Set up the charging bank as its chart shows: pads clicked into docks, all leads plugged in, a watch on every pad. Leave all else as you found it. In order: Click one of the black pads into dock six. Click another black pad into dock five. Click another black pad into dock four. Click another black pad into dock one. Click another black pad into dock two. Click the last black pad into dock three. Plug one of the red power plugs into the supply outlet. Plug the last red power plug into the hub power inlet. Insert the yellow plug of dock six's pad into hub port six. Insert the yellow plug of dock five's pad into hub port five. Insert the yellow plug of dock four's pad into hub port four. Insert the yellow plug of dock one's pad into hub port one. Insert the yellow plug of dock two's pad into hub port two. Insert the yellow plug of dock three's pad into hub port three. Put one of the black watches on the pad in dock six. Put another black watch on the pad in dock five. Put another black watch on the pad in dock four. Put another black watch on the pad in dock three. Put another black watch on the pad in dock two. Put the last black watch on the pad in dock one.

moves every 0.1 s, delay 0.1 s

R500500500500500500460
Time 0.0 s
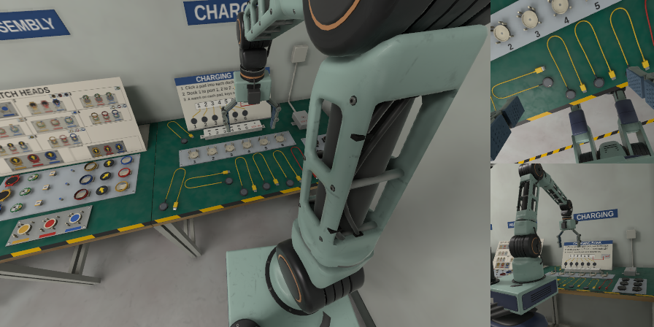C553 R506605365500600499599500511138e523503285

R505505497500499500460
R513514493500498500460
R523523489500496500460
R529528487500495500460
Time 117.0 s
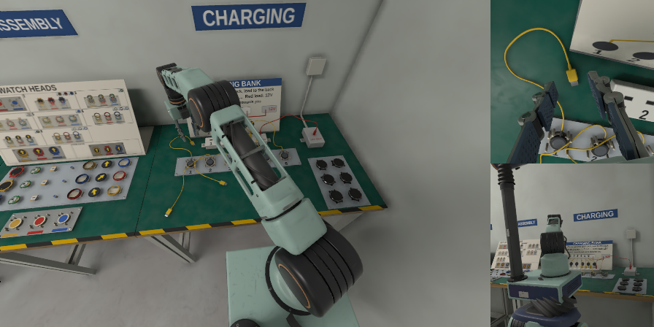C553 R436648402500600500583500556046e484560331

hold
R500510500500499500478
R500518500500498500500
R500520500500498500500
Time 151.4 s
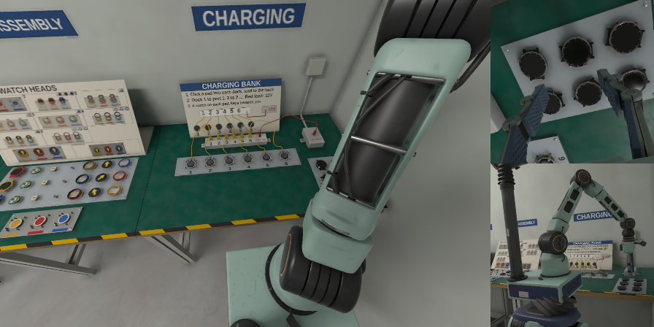C553 R600645353500600504504504400074e551515308

R512505496
hold
R500500500500500499500
hold
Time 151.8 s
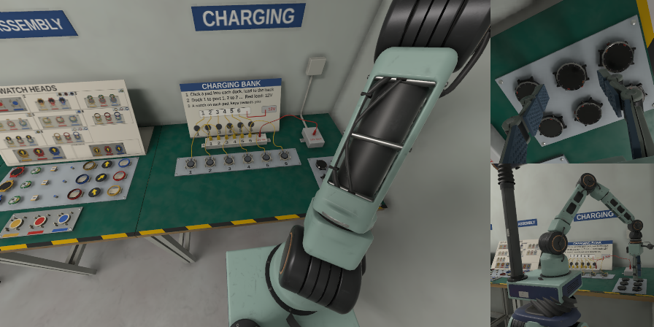C553 R606648350499600500495500400074e555519311

R500501500500500500494
R500508501500501500500
R500516502
R500518502
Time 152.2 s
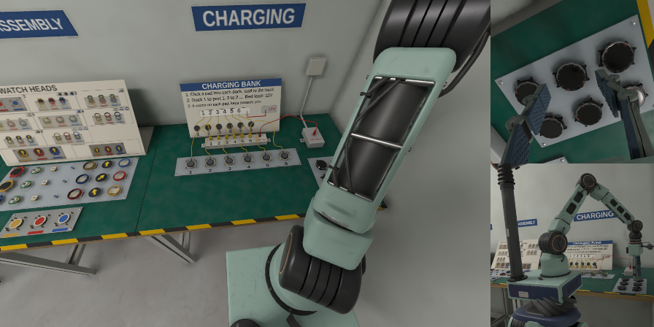C553 R607649351500600500495500400068e555519312

R500515500500501500500
R500511500
R500509500
R500506500
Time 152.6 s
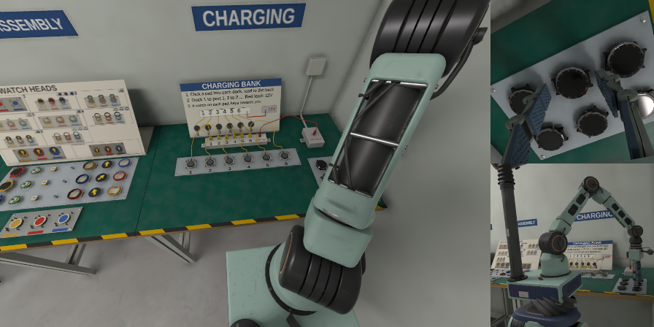C553 R606656351500600500493500400068e557523315

hold
hold
hold
R500500500500500500460
R500500500500500500460
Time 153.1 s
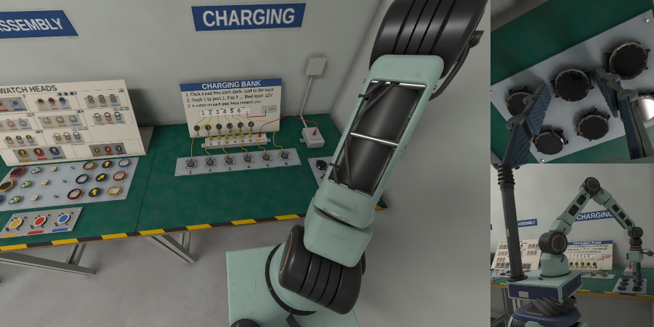C553 R607657351500600500493500400068e558523316

R500500500500500500460
R500500500500500500460
R500500500500500500490
R500500500500500500490
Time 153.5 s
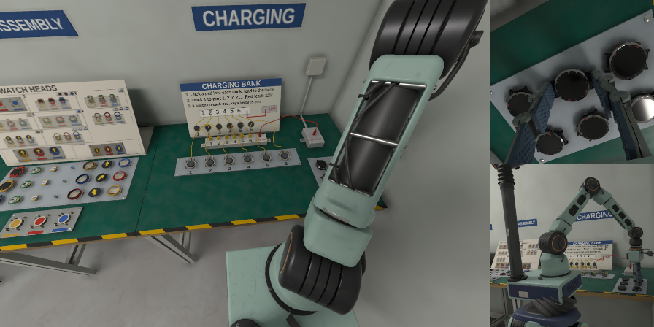C553 R607657351500600500493500400056e558523316

R500493500500500500490
R500481500
R492474500500494500500
R477476501500486500500
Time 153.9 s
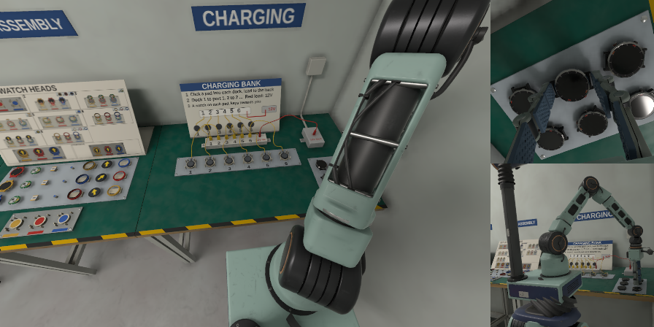C553 R606653351500600500493500400055e556522314

R464484501500478500500
R456494502499473500500
R452500502499471500500
R451502502500470500500
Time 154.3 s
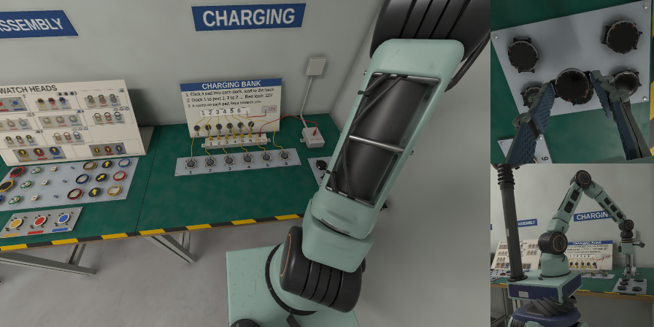C553 R592646352500600500524500403055e549514307

R450501502500469501500
R451501503499469501500
R452502507499468501500
R454502514500466501500
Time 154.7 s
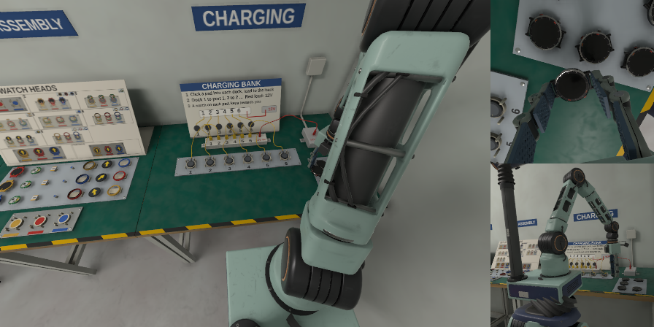C553 R571647352501600500566500425055e542511303

R459502523500465501500
R465502533500464500500
R474503539500466500500
R481503542500470501500
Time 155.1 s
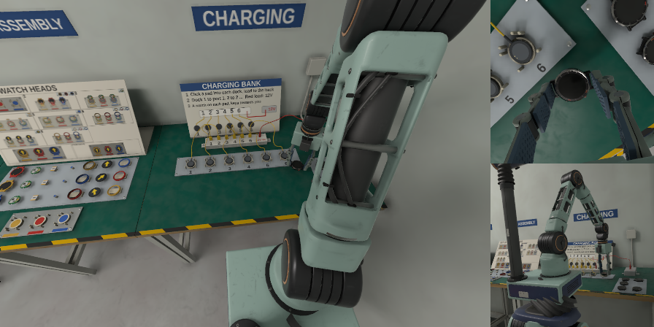C553 R553648362501600500595499468055e538512306

R487502537501476501500
R492501528501482500500
R495501517501489500500
hold
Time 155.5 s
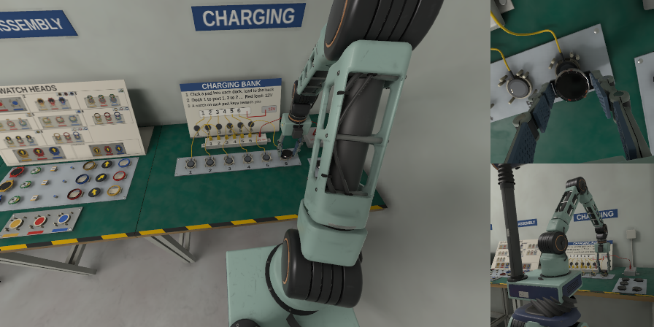C553 R547649378500600499600500507055e539518315

R500500501
hold
R500500500500500500500
R500503500
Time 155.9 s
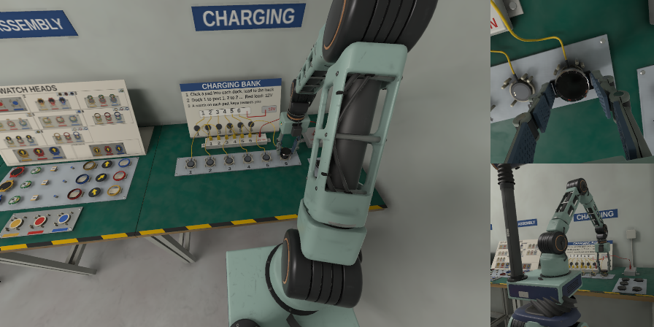C553 R546649379500600500599500510055e539519316

R500508500
R500511500
R500510500
R500506500
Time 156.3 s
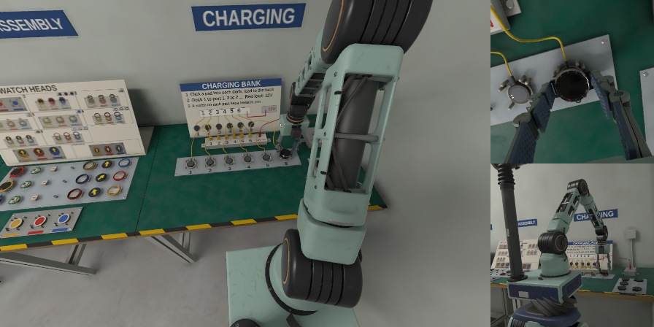C553 R546652379500600500599500510055e539520318

hold
R500501500
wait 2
R500501500500500500512
hold
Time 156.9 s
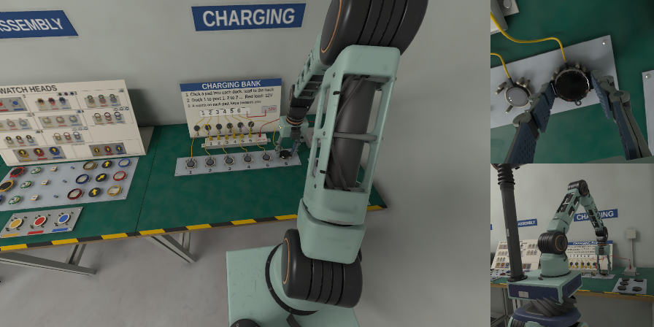C553 R546653380500600500599500510055e540521318

hold
hold
hold
hold
R500487499
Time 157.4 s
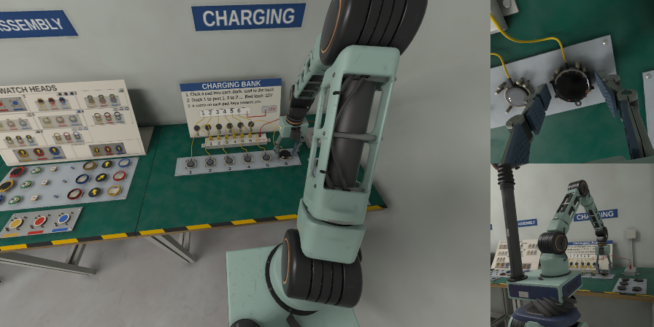C553 R546654379500600500599500510068e540521319

R501474496500497500506
R505475485500485500500
R510486475500473500500
R514496469499465500500
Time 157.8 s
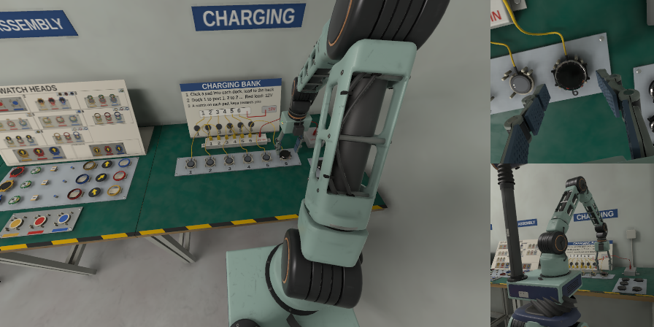C553 R547646377500600500598500520074e540516312

R514502468499462500500
R515506468500460500500
R516506469500460500500
R521504475499461500500
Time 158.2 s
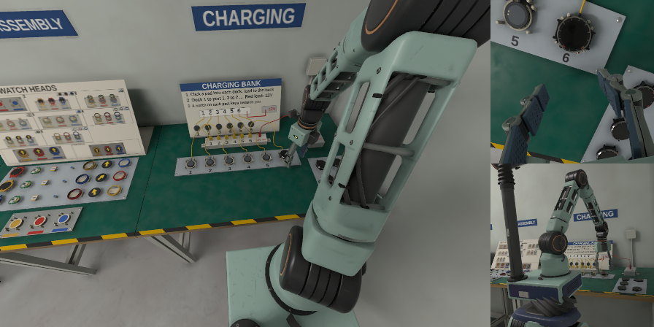C553 R553646363500600501572500569074e546511303

R526503481499460499500
R531502487500460499500
R533501490500461500500
R536501491499460500500
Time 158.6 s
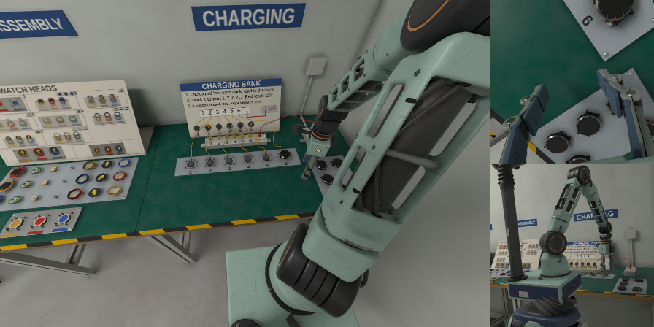C553 R564647354500600501520499598074e554510298

R535501492499461500500
R534500493500462499500
R533500493500464499500
R526500494500471500500
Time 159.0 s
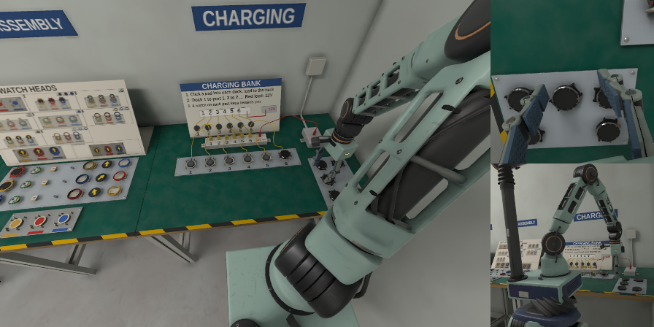C553 R579647350500600500462500592074e565512293

R518500496500480500500
R509500497500489499500
hold
hold
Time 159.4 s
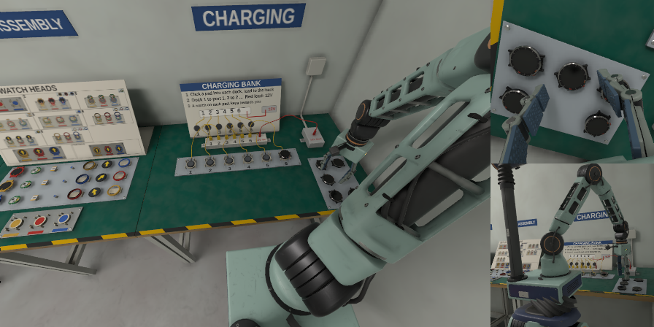C553 R588647348500600500434500575074e570514290

R500509501500501500494
R500518501
R500519501500500500500
R500515500
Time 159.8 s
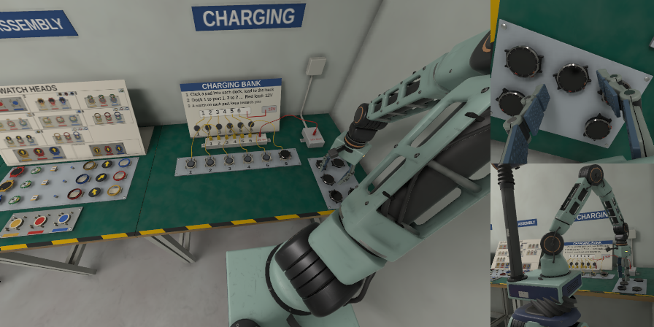C553 R588651349500600500434500575068e572516292

R500512499
R500510500
R500505500
R500501500
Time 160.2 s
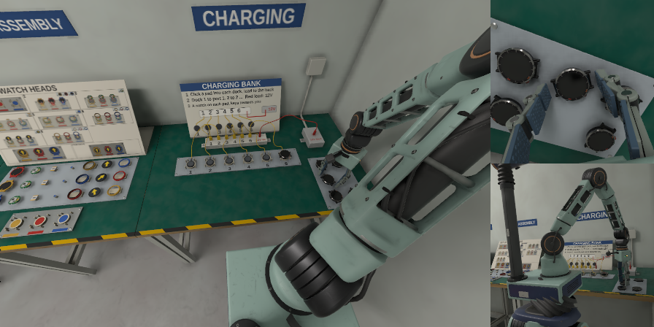C553 R588657348500600500434500575068e574518296

hold
hold
R500500500500500500460
R500500500500500500460
R500500500500500500460
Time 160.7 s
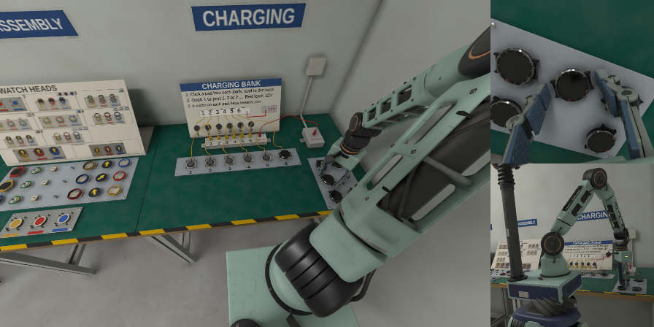C553 R588657348500600500434500575065e574518296

R500500500500500500460
R500500500500500500490
R500500500500500500490
R500498500500500500490
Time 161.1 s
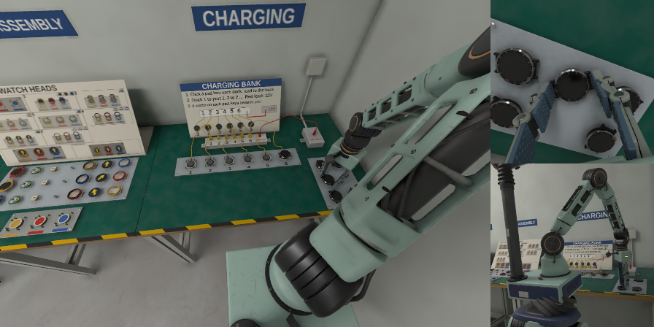C553 R588657348500600500434500575055e574518296

R499486500
R496475500500503500500
R482473500500514500500
R465480502500526501500
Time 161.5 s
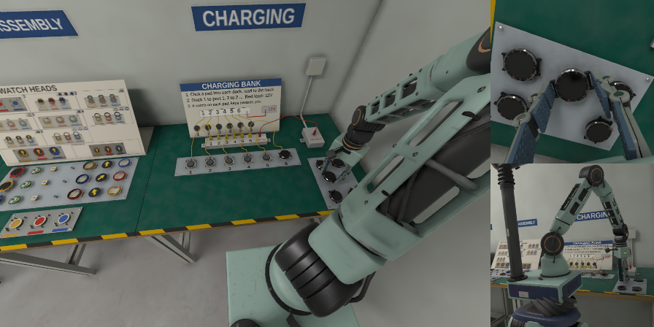C553 R586650349500600501438500578055e572515293

R454490503499534501500
R450499502499538501500
R448502502500539501500
R447501502500540500500
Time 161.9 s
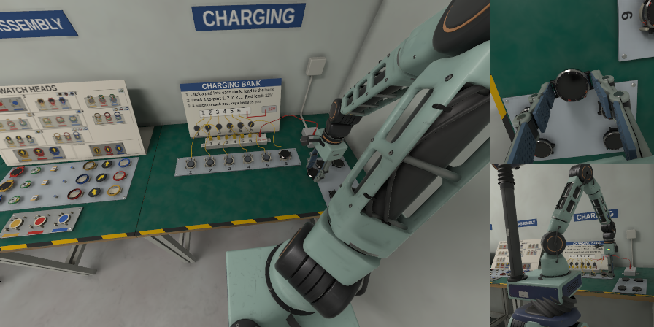C553 R566647349500600500485500599055e558510293

R446501501500540500500
R448501503500539501500
R451502506500541501500
R457502513500540501500
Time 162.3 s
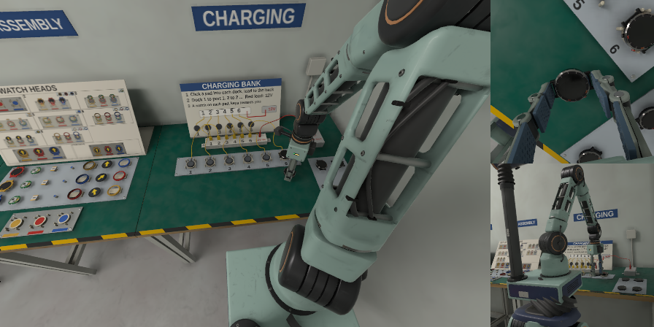C553 R543647350501600500544500590055e545508296

R465502525500540501500
R474502536500540501500
R481503544500539501500
R486503544501536501500
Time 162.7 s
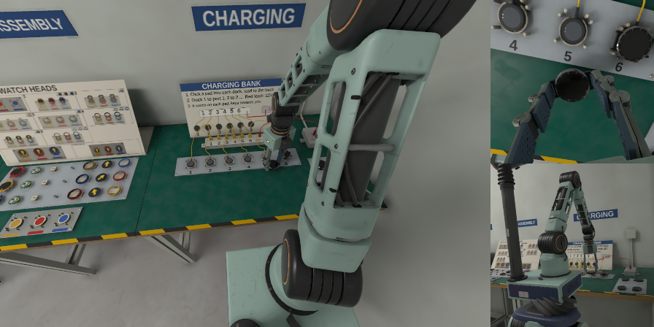C553 R529648363500600499587500549055e536511305

R490502536501529500500
R493501525501520500500
R496500513501511500500
hold
